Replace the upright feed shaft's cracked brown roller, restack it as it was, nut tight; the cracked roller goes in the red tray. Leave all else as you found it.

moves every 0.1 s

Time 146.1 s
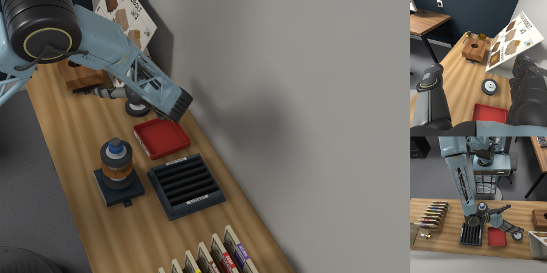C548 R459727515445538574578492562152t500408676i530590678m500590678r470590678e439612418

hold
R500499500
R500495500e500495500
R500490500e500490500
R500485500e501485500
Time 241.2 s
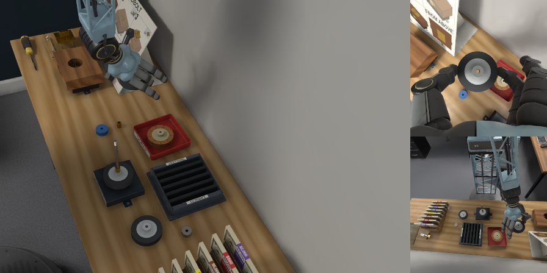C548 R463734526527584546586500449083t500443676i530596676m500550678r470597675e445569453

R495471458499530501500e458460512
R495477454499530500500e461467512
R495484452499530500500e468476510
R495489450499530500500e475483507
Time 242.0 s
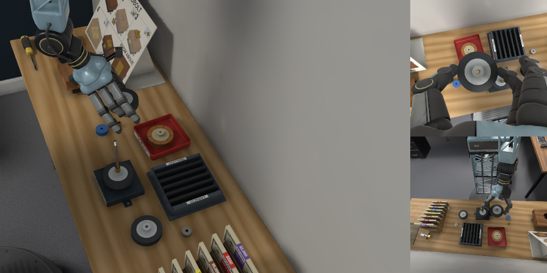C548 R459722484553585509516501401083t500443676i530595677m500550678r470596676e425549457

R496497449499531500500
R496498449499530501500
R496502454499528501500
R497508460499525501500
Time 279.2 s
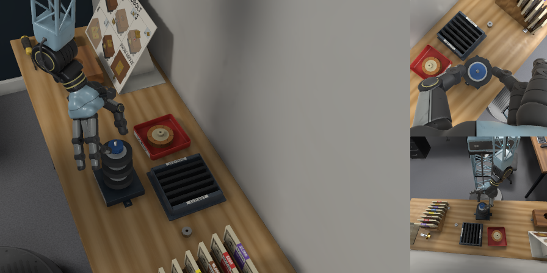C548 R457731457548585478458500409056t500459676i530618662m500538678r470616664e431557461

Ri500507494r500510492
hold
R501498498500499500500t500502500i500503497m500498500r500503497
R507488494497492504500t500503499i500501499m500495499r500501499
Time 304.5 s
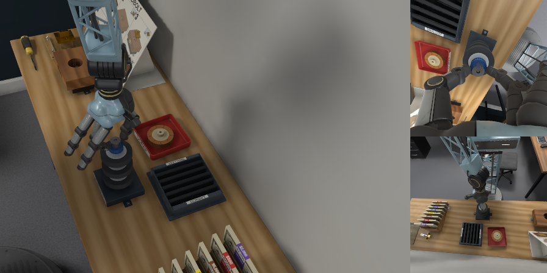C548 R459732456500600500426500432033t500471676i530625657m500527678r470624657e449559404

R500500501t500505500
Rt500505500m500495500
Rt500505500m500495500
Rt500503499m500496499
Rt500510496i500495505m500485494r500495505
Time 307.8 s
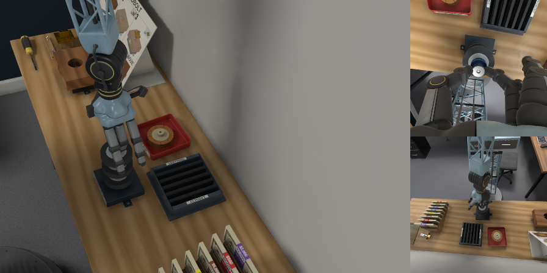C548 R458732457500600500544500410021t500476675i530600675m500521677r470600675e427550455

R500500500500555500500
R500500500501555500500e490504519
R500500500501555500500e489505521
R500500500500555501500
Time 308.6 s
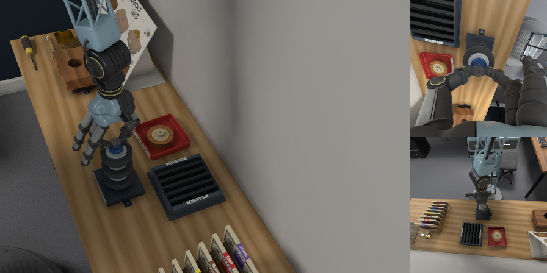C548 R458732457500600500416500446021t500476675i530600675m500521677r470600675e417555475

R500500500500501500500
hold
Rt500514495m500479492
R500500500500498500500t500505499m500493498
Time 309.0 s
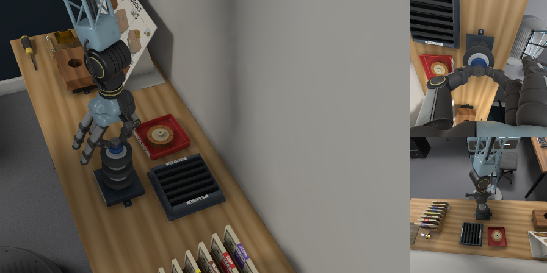C548 R458732457500600500414500449022t500476675i530600675m500521677r470600675e417555475

R500500500500496500500t500499500m500500501
Rm500501500
R499501500500496500500t500499500
R500501500500479500500m500500499
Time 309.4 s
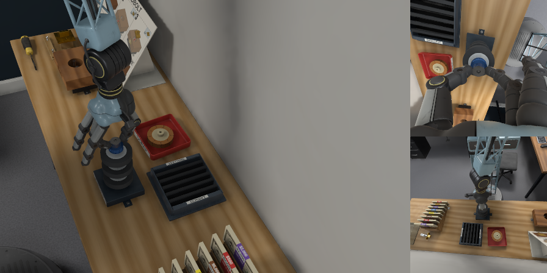C548 R458732457500600500416500446025t500475676i530600675m500523678r470600675e417555474

R500500499500459500500t500497500m500502500
R501499499500448500500t500496500m500504500
R501499499500445500500
R500500501500445500500t500498500i500503498r500503498
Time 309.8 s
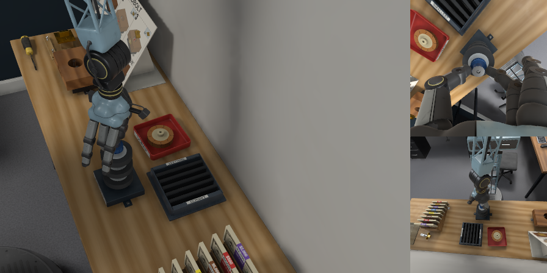C548 R458732457500600499471499404031t500471676i530600675m500526678r470600675e423552465

R500500501500445500500i500514491r500514492
R500499500500445500500i500515490m500501500r500519487
R500499500500446500500t500499500i500516489r500518487
R500500500500446500500i500513490
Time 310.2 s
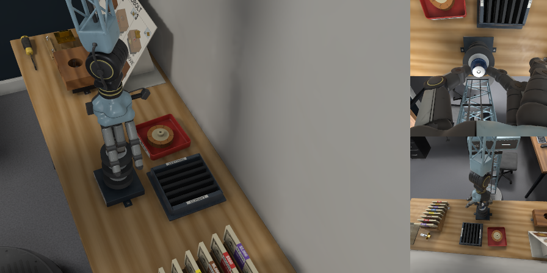C548 R458732457500600500541500409033t500471676i530612667m500527678r470613667e427551456

R500500500500446500500i500510492r500508493
R500500500500445500500r500508493
R500500500500445500500i500504497
R500500500500446500500
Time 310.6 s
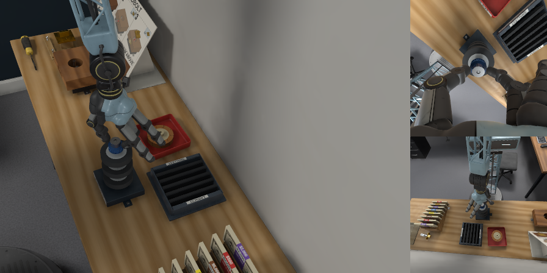C548 R458732457500600500594500466034t500470676i530623658m500528678r470617663e431550449

R500500500500446500500r500506494
R500499500500446500500r500503497
R500499500500446500500r500503497
R500500500499446499500r500503497
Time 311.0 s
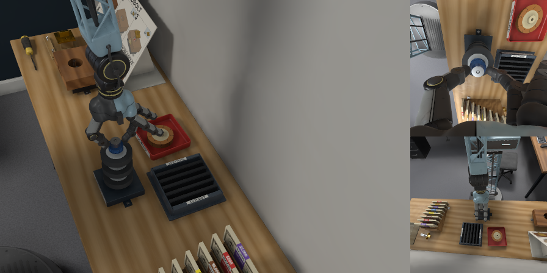C548 R458732457500600500585500553034t500470676i530625657m500528678r470618663e433550443

R500500499499446499500r500503497
R499500500500445500500r500503497
R500500499500445500500
R500500499500446500500r500505496
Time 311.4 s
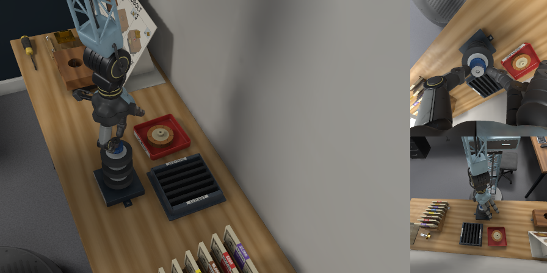C548 R459732457500600500519500598034t500470676i530625657m500528678r470615665e436550437

R500500500499446500500r500506495
R500500500499446499500
R500500499500446500500r500505496
R499500500500446500500r500505496
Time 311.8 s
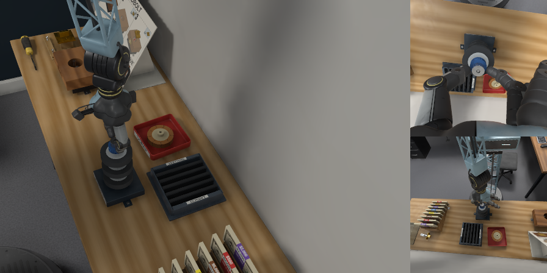C548 R458732457500600500442500582034t500470676i530625657m500528678r470619662e440551429

R500500499500446500500r500505496e513507470
R500500500500447500500r500504497
R500500500500449499500
R500500499500451499500
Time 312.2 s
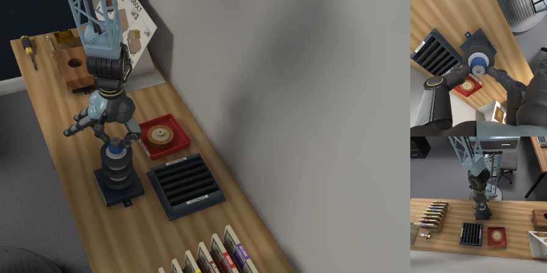C548 R459732456500600500401500517034t500470676i530625657m500528678r470624658e444554417

R500500500500452500500
R500500500500453500500
R500500499500454500500
R500500500500458500500
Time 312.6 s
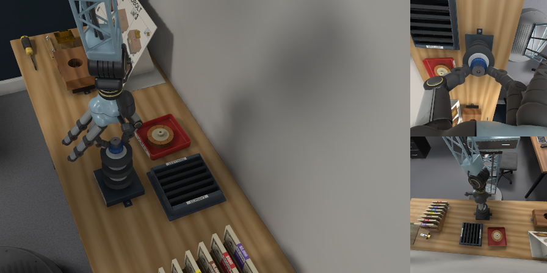C548 R459732456500600500414500450034t500470676i530625657m500528678r470624658e448558407

R500500500500474500500
R500500499500490500500
R500500500
hold
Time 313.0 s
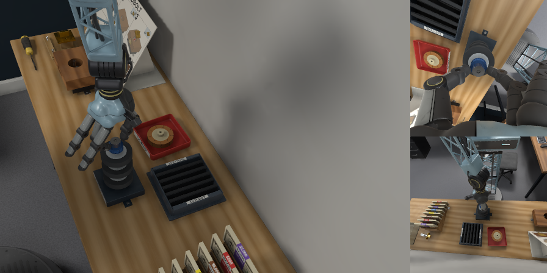C548 R459732456500600500428500430034t500470676i530625657m500528678r470624658e449560404

Rt500501500m500499500
R500500500501503500500t500505500m500496500
R499499500501504500500
R499499500500503500500t500505500m500496500
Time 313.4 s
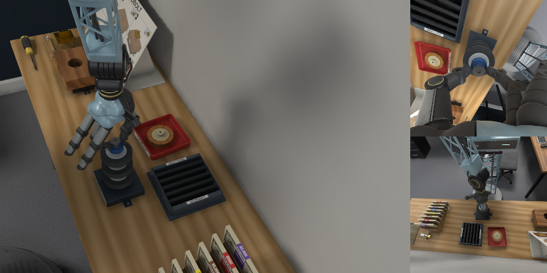C548 R459732456500600500426500433029t500473676i530625657m500525678r470624658e449559404

Rt500505500m500496500
Rt500500501m500496500
Rt500499500m500499500
Rt500513495i500498502m500481493r500499501
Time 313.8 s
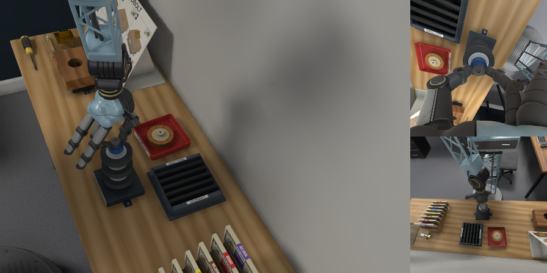C548 R459732456500600500425500433025t500474676i530625657m500523678r470624658e449559405

Rt500527488i500495504m500463481r500496504
Rt500536481i500491507m500451469r500492507
R500500500500503500500t500534482i500492507m500452470r500491507
R500499500500519500500t500534482i500492506m500451470r500492506e497497506
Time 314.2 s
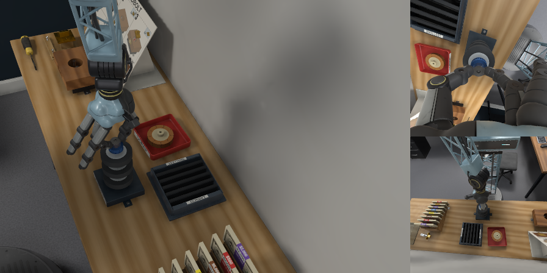C548 R459732457500600500424500435020t500477675i530617663m500520677r470617663e449559405

R499499500500536500500t500534483i500492506r500492506
R499499500500545500500i500492505r500492505
R499499500500547500500i500492505r500492505
R499499501500547500500i500492505r500495503
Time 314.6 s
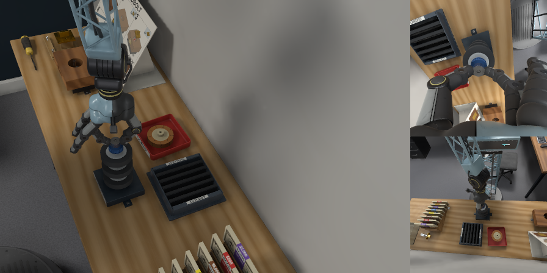C548 R459732457500600500400500497020t500477675i530607670m500520677r470606671e446556413

R499499501500548500500i500492505r500494503e491492521
R499499501501550500500
R499499501501552500500r500495503
R499499501500554501500r500495503
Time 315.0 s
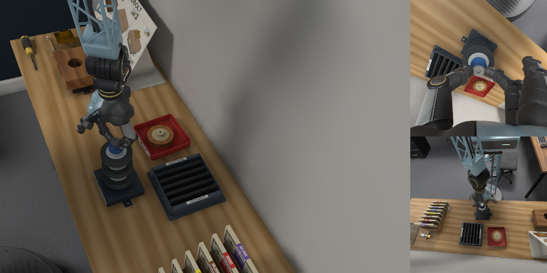C548 R459732456500600500424500566019t500477675i530600674m500520677r470601674e442553422

R499499501500555501500
R499499501500555501500r500498501
R499499502500554500500
R499500502500554500500
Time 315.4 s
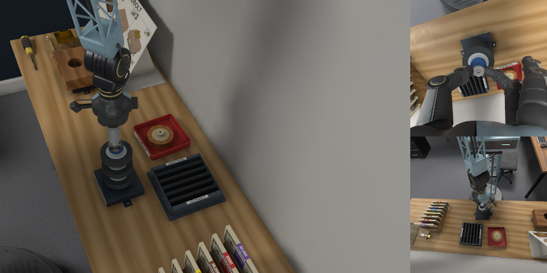C548 R459732456500600500485500599019t500477675i530600675m500520677r470598675e438551432

R499500502500555500500
R500499502501555501500
R500499502501554500500
R500500502501554500500
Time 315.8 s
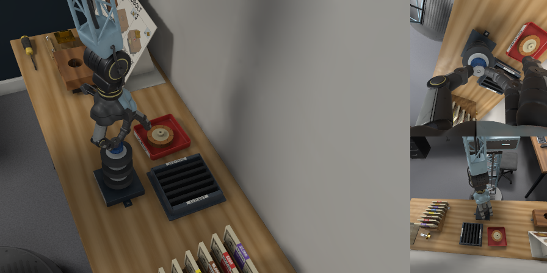C548 R458732456500600500568500573019t500477675i530600675m500520677r470599675e435550439

R500500502500555500500
R500500502500555501500
R500500502501555500500
R500500502501554500500
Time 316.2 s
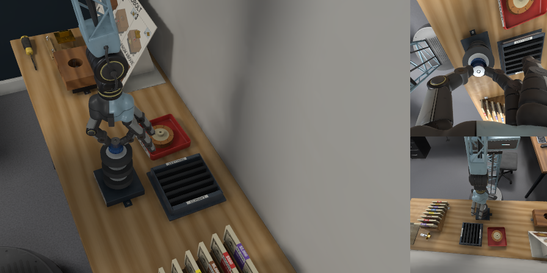C548 R458732457500600500600500501019t500478675i530600675m500520677r470599675e432550445

R500500502501554500500
R500500502500555500500
R501500501500555500500
R501500501501554500500
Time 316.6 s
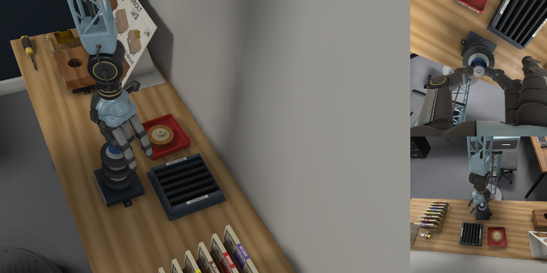C548 R458732457500600500577499436019t500478675i530600675m500521677r470599675e429550452

R500500501501554500500
R500500501501555500500
R500500501501555501500
R500500501501555501500
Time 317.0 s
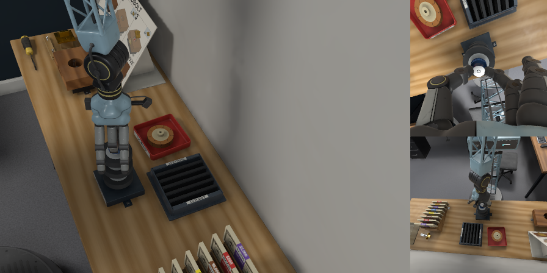C548 R458732457500600500497500400020t500478675i530600675m500521677r470599675e426551458

R500500500500555500500
R500500501500549500500
R500500500500530500500
hold
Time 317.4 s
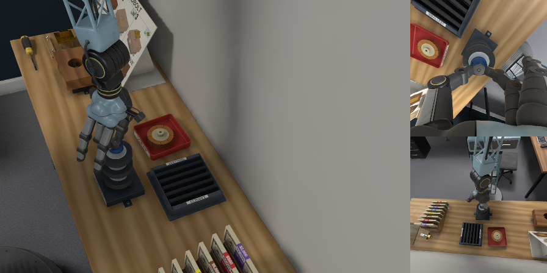C548 R458732458500600500445500416019t500478675i530600675m500520677r470599675e421553468

R502500498500502500500
hold
hold
R502500498500498499500t500524490m500464482r500499500
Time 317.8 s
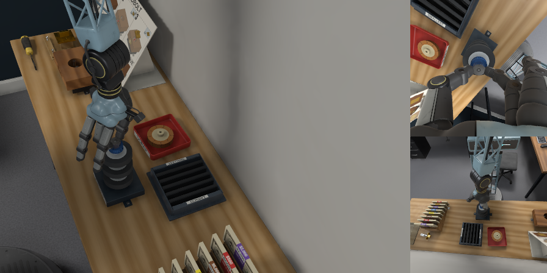C548 R458732458500600500444500417019t500478675i530600675m500520677r470599675e420553468

R502500498500497499500t500507497m500488496r500499500
R503500498501497500500t500499500m500500501r500501500
Rm500501500r500501500
hold
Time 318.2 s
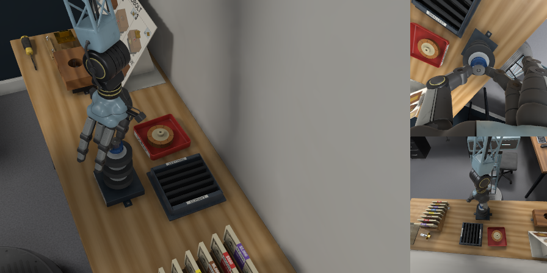C548 R458732457500600500446500416023t500475675i530600675m500522678r470599675e421553467

R502501499500496499500t500500499
R501500499499477499500t500498499m500501499
R500498500499461500500t500496499m500502499
R500498500500469500500t500496500
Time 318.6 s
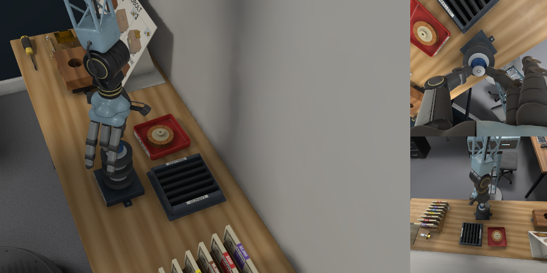C548 R458732457500600500479500402028t500473674i530600675m500525677r470599675e423552464

Rt500498500
Ri500502499r500501499
R500500500500500501500t500499501i500513492m500501501r500513492
R500500500i500518488m500502501r500519487
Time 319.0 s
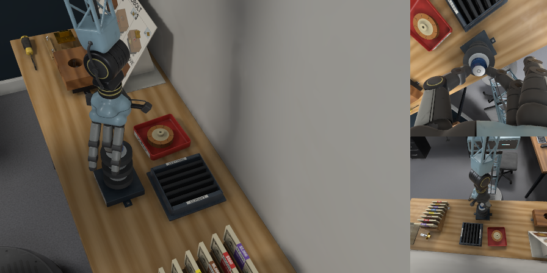C548 R458732457500600500484500401031t500471675i530606671m500526677r470605672e424551462

R500500500500500500500t500498501i500517488r500520486
Ri500511491r500514489
Ri500509493r500509493
Rt500501500i500507494m500499500r500506495
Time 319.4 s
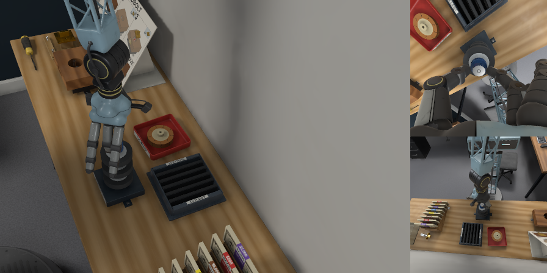C548 R458732457500600500484500401033t500470675i530622660m500527678r470622659e423551462

R500500500500502500500t500504500m500496500
R499500499500503500500
Rt500504500m500496500
R500500500500501500500t500504500m500496500
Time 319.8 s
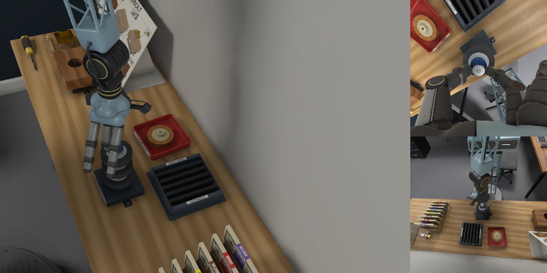C548 R458732457500600500481500402026t500474675i530625657m500523678r470625657e423551462

Rt500504500m500496500
Rt500504499i500499501m500492498r500499501
Rt500517494i500495505m500472488r500495505
Rt500529486i500493506m500455474r500493506
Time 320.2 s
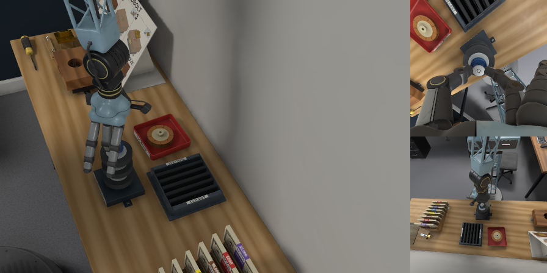C548 R458732457500600500480500402021t500476675i530623659m500521677r470623659e423552462

Rt500533483i500493506m500451469r500493506
R500500500500501500500t500534483i500490508m500450469r500492506
R500499500500509500500i500493505r500492506
R500499500500515500500i500494504r500492506
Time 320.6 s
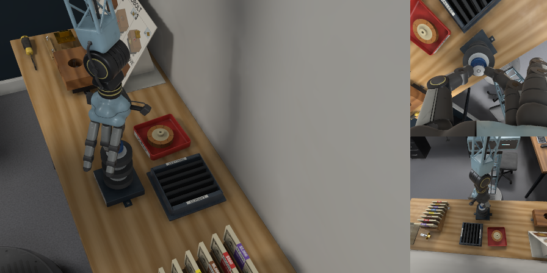C548 R458732457500600500475500403020t500477675i530612667m500521677r470615665e423552463

R500499500501512500500r500492505
Ri500496503r500492505
Ri500495503r500492505
Rr500492504
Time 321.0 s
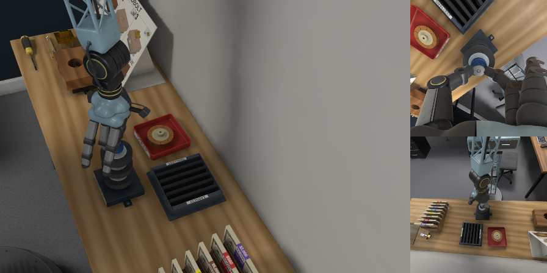C548 R458732457500600500466500406020t500478675i530606672m500521677r470604672e423552464

R500499500500502500500i500499500r500494503
R500499500500507500500i500498501
R500499500500511500500i500497501r500496502
R500499500500509500500i500495502r500496502
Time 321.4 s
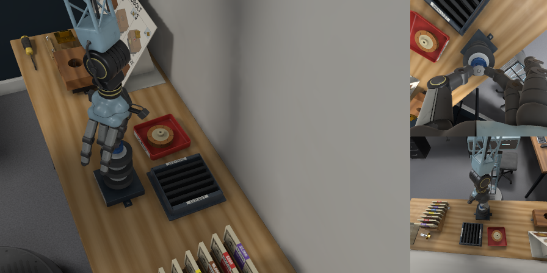C548 R458732457500600500458500409020t500478675i530602673m500521677r470598675e422552466

hold
Ri500495502r500497501
Ri500495502
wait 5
R500499499501504500500t500517493m500472488
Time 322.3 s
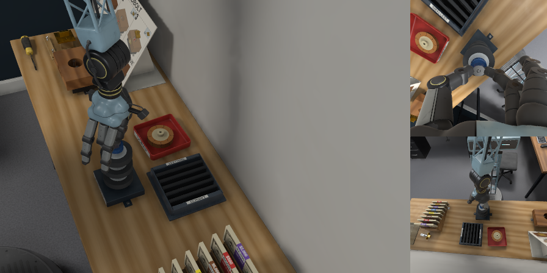C548 R458732457500600500457500410020t500478675i530595676m500521677r470594676e421553466

R500499499501506500500t500499500m500499500
Rm500500501
R499499500m500501500
Rt500501499
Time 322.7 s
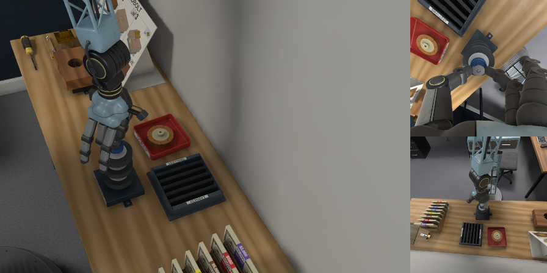C548 R458732457500600500453500412025t500475675i530595676m500523678r470594676e422552466

Rt500500499m500500499
Rt500496499i500502499m500504499r500502499
Rt500491500i500514492m500510499r500515492
Rt500485501i500520489m500513500r500520489
